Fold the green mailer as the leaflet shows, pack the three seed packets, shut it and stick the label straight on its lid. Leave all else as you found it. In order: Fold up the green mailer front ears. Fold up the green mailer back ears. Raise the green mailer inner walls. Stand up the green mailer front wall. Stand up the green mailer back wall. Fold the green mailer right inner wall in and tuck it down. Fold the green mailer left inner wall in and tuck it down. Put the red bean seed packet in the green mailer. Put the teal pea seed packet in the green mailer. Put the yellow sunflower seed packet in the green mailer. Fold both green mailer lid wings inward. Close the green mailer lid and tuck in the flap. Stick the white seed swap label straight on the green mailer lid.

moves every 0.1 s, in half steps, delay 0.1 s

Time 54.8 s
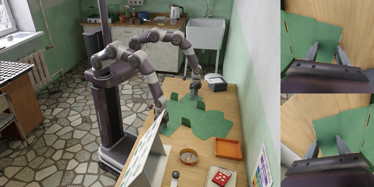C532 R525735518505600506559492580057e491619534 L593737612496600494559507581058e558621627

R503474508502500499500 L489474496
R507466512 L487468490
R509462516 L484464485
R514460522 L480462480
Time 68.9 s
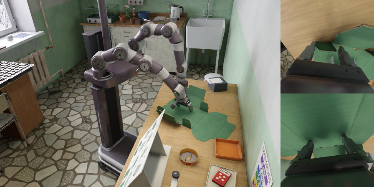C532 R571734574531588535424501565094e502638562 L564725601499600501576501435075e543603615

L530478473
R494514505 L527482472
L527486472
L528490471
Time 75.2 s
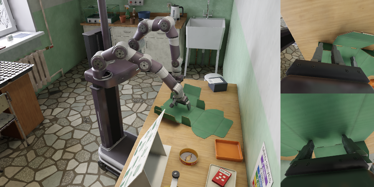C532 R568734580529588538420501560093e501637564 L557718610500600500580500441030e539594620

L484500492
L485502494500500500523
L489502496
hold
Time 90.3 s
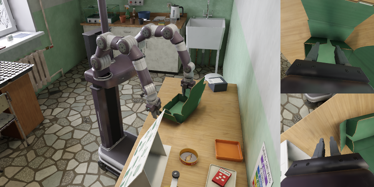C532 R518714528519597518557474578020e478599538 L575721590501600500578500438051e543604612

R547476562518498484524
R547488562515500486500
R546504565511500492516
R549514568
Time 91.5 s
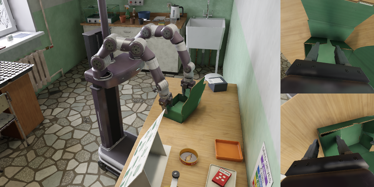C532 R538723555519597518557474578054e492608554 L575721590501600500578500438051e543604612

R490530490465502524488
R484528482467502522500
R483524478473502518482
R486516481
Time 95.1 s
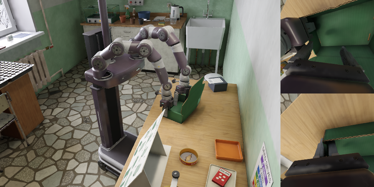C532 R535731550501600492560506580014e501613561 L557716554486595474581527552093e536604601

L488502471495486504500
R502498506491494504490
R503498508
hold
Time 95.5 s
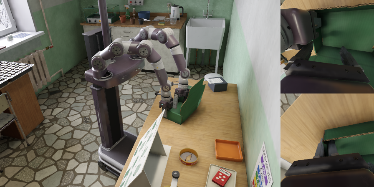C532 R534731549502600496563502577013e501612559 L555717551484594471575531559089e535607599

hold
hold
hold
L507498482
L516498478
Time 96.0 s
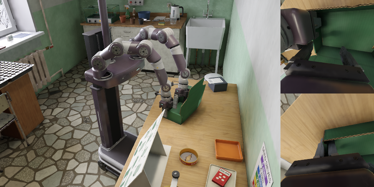C532 R535731549502600496563502577013e501612558 L555717551484594471575531558089e535607599

L514498479
hold
hold
hold
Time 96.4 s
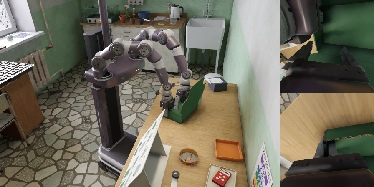C532 R535731550501600493561505579014e501613561 L558717548485594470574531560094e536609598

L496516501
L496532501
R497502500 L497534502
R497506500 L498526501
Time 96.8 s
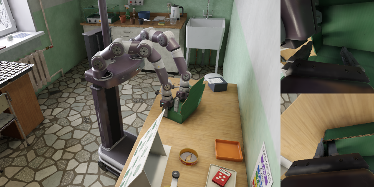C532 R535731550501600493561505579014e502613561 L557722548485594470574530560094e536611597

R497506500496498501500 L500524500
R497510500 L498532501
R497518500 L498532501
R497526500
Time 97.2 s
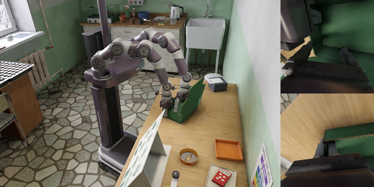C532 R535731550501600493561505579014e502614560 L557723547483593467573534559094e537614597

hold
R497524500
hold
hold
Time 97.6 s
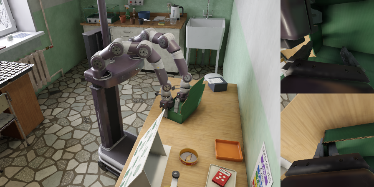C532 R535732550502600493560505580014e502614560 L557723547482592466573535558094e538615598

hold
hold
L498528501
hold
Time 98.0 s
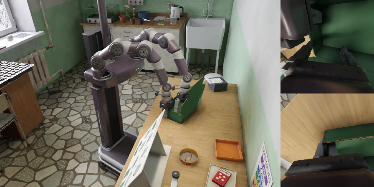C532 R535732550502600493561505579014e502615560 L557723548482592466573535558094e538616598

hold
hold
hold
hold
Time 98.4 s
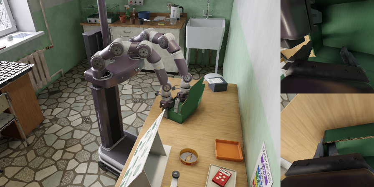C532 R535732550502600493561505579014e502615560 L557723548482592466573535558094e538616598

hold
hold
L498526501
hold
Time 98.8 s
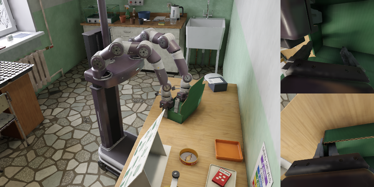C532 R535732550502600493561505579014e502615560 L557724548482593467573535558094e538616598

hold
R497516500
hold
hold
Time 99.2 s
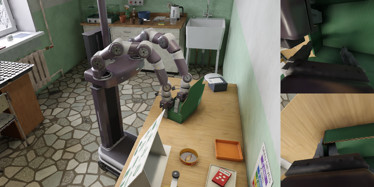C532 R535733550502600493561505579014e502615560 L557724548482593467573535558094e538616598

L498528501
L498530501
L498532501
R497516500496498505510
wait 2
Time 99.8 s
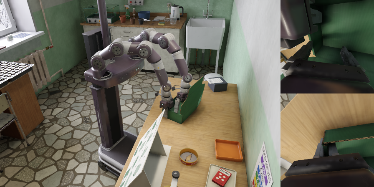C532 R535733550502600492561505579015e502615560 L557724548482592466573536558094e538616598

hold
hold
hold
hold
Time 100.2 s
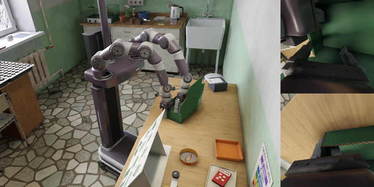C532 R535735551500600491560507580024e503617561 L557724547481592466573536558094e538616598

hold
hold
R502502496
hold
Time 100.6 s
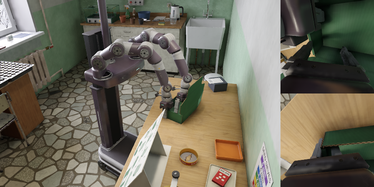C532 R535734551500600491560507580024e503617561 L557724547482592466573536558094e538616598

R502502496
hold
hold
L501486504510502490500
L505448514509508488500
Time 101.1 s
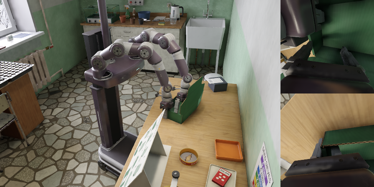C532 R535735550500600491560507580024e503617561 L557724548482593467573535558094e538616598

L516432541508528484500
L519448578510546480491
L523464598510558480500
L527476600510562480489
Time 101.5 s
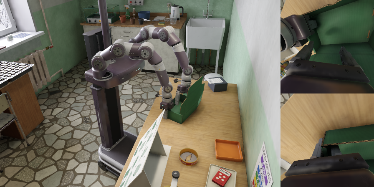C532 R535735550500600491560507580024e503617561 L561713558485596476589524540085e537604602

L530486593510562480500
L530494580510562483494
L529502566511564484500
L530508553511564484497
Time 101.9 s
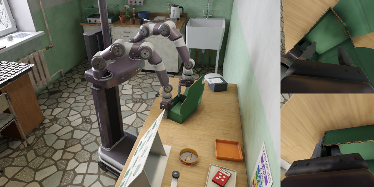C532 R535735550500600491560507580024e503617561 L568711576489599487599511496070e539599610

L532514543511562484500
L532520539511562484497
L530534533509558486500
L525544526509548488500
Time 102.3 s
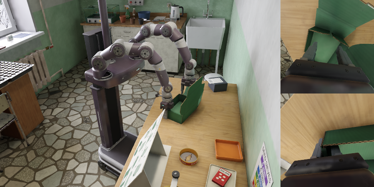C532 R535735550500600491560507580024e503617561 L574715585496600497588502453064e541600612

L513538518505528494500
L503524508502510496500
L500516500
L497520500
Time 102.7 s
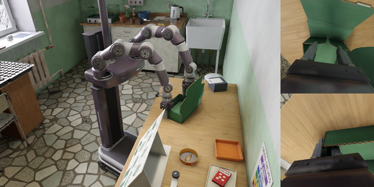C532 R535735550500600491560507580024e503617561 L577721588500600500579500438063e543606611

L497522500
hold
hold
hold
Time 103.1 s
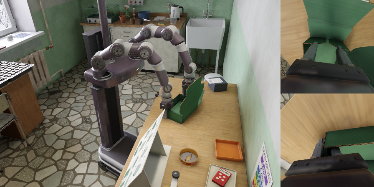C532 R535735550500600491560507580024e503617561 L577721588501600501579500438062e544606611

L497474502498496501500
L494430505497488502500
L494410512490466503497
R496498501500502500497 L488420521486444505490
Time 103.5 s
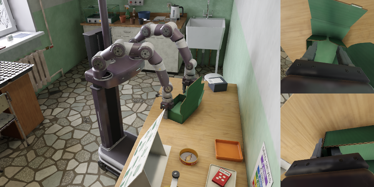C532 R536735550500600491560507580024e503617561 L577712588500600499583499444064e542601612

L489436526485434506500
R498500501 L492452526486432505493
R500500500 L496464528488432507500
R500500500499500498497 L501472532490430510493
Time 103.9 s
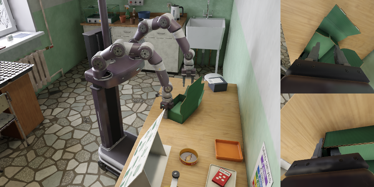C532 R535735550499600491560507579021e503617561 L576700594500599488599499489047e537589621

L507482540491432514500
R499498498500502500497 L512490546495434516493
L518496551497434520500
L522504553500434523493
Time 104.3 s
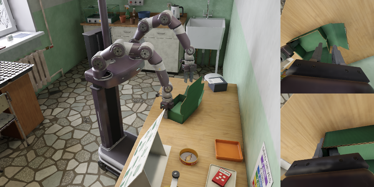C532 R536735550500600491561507579017e503617561 L578697602497598482592510539033e538585629

L530514563500438523500
R497500500500500500497 L536526571500444520494
L543546570504462509500
R497500500500502500495 L545566566507482500500
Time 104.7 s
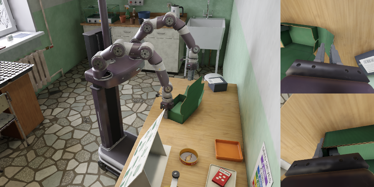C532 R536735550500600492561507579016e503617561 L586701616490597479564523573020e545590637

L535584546508496494500
R499498498498502501504 L520592527510500493500
L506560511
hold
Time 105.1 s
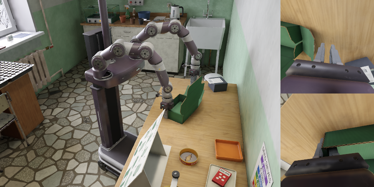C532 R536735550500600492562506579015e503617560 L592719625492598484560518578020e554604641

L497500500
Le505494496
L499498498
hold
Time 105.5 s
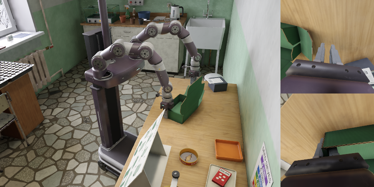C532 R536735550500600492562506578015e503617560 L592720625494599484561516577020e555606641

L496500495
L486508478496500501500
L476510458489500506500
L468484451486500511500
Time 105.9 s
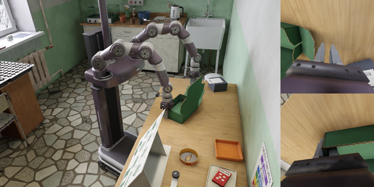C532 R536735550501600492562506578015e503617560 L591721622493598482561519577020e555606640

L465454454482502513515
L458450451481502514500
L454462445481502514521
R497500500 L452478439484502512500
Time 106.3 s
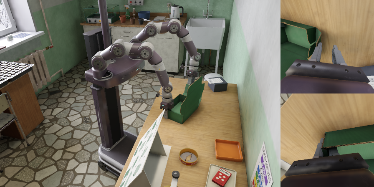C532 R536735550500600492562506578015e503617560 L583714612483594470559534573048e553603637

L450496437487500510516
L449510436492500506500
L449518436
L456524448502500499500
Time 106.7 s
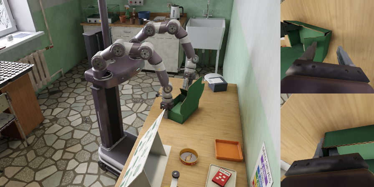C532 R536735550501600492562506578015e503617560 L573714598478591464557542570068e551602632

L467526460505500496496
L477528472505500496500
L484528482506500495491
L491532492515498486500
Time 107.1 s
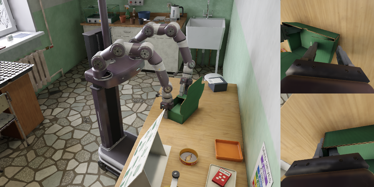C532 R536735550501600492562506578015e503617560 L567720590480592467558539572058e548604624

L496534498526498478496
L501532504534498475500
L505534506534498475489
L511528512529498476500
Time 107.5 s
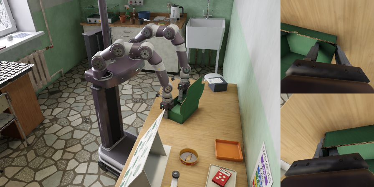C532 R536735550500600492562506578015e503617560 L567727591494599486561514578045e546606615

L511526514524498479497
L514518515518498484481
L512512513
L507508510502500496490
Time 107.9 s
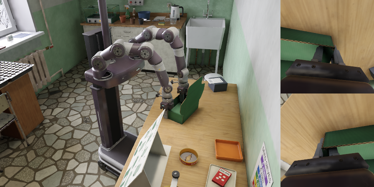C532 R536735550501600493562506578015e503617560 L569732594507600502561494579027e544608608

L505506506500500497483
hold
hold
hold
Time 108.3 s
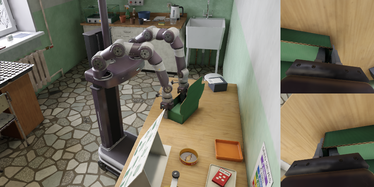C532 R536735550501600493562506578015e503617560 L570733594507600501561495579017e545609608

hold
hold
hold
hold
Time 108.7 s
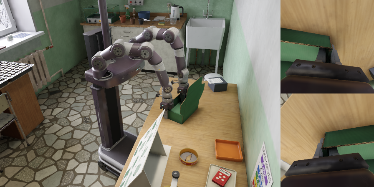C532 R536735550500600493562506578015e503617560 L570733594507600500561495579016e545609609

hold
hold
hold
hold
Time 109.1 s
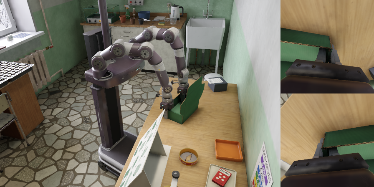C532 R536735550500600493562506578015e503617560 L570733595507600501561495579015e545609609

hold
hold
hold
hold
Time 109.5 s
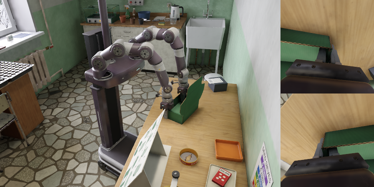C532 R536735550500600493562506578015e503617560 L570733595507600501561495579015e545609609

hold
hold
R500498500497500502540
R500498500497500502540
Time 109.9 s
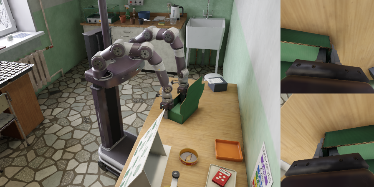C532 R536735550500600493562506578015e503617560 L570733595508600501561495579015e545609609

R498498501498500501540
R498500501498500501518
hold
R498502501
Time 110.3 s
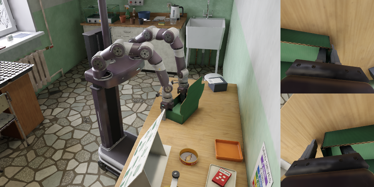C532 R536735550500600492562507578070e503617560 L570733594508600501561494579014e545609608

R498494501
R500458497503500498500
R505416496508498497512
R512394499511498494500
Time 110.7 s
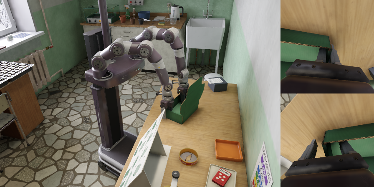C532 R536729550501600493562505579081e502614560 L570733594508600501561494579014e545609608

R522402506512500493510
R553430520514500489500
R582460539516498485500
R597484550518494484500
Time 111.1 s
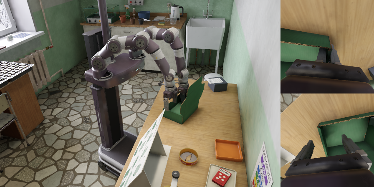C532 R545711553508600502561493579092e497600560 L570733595508600501561494579014e545609608

R598496551517492482500
R598508551514486482500
R596518551511478482500
R595524554510476480500
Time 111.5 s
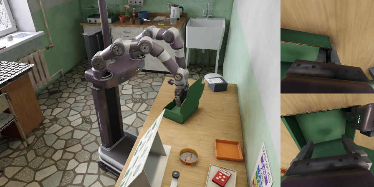C532 R566712563518597514552479582092e502609562 L570733594508600501561494579014e545609608

R588522547508478481500
R553512530506486488500
R518502511502494493500
hold
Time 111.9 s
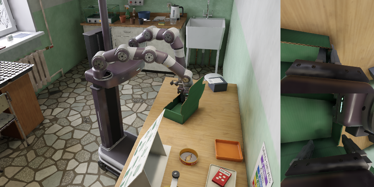C532 R581716571524595522539470587092e508624565 L570733594508600501561494579014e545609608

R497498500
hold
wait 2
R496498501
hold
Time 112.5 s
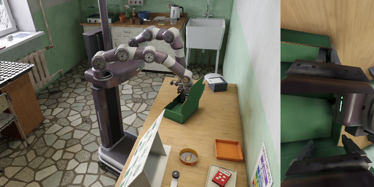C532 R581716572525594522538470587092e508624565 L570733595508600501561494579014e545609608

hold
hold
R496512498
R496528498
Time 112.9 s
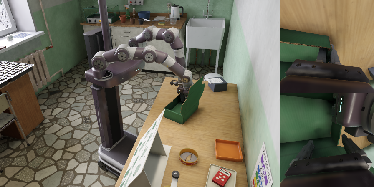C532 R581716572525594522538470587092e508624565 L570733595508600501561494579014e545609608

R496532498 L497500500
R497526500 L499504498
R497524500 L499506498
R497530500 L500510500
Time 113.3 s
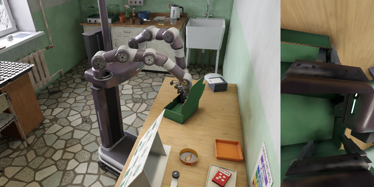C532 R580721572526594522538469587092e508628565 L570733594508600501561494579014e545610608

R496532498 L500518500
L500524500
L498522501
L498518501
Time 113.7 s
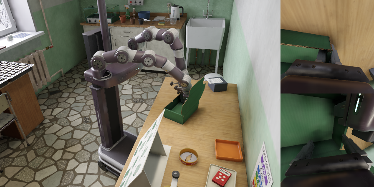C532 R580722571527593525537466586093e508631564 L570734594508600500561495579016e546611608

hold
hold
R497526500
R498530501
hold
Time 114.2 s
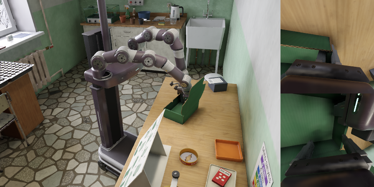C532 R580722571527593525537466586093e508631564 L570735594508600500561495579015e546612608

R497530500 L500512500504500499510
L500512500504500499509
hold
R494530499
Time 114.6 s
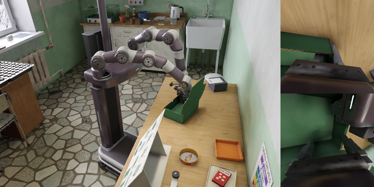C532 R581722572528592526536465586094e508631563 L569736595508600502561494579024e546613608

hold
hold
hold
hold
